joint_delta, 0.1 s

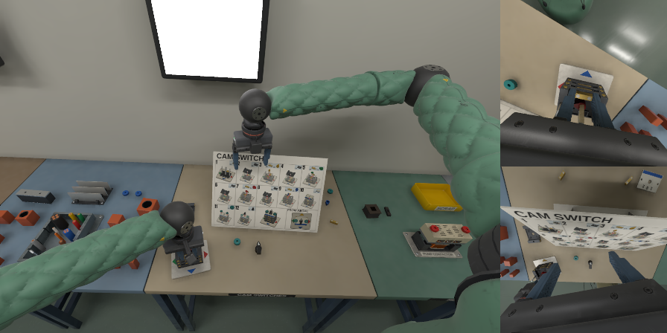R joints 91 63 -96 122 -92 85 -91, 649 -298 1172, 0 0 -100, -50 -87 0, 90. L joints 82 27 -109 110 -106 71 58, 632 -11 955, 0 0 -100, 49 87 0, 29. Torso joints 874. Base. Camera 274 112 1681, 49 -54 -69, -70 -71 5

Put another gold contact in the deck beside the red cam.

L500499500499501500500515
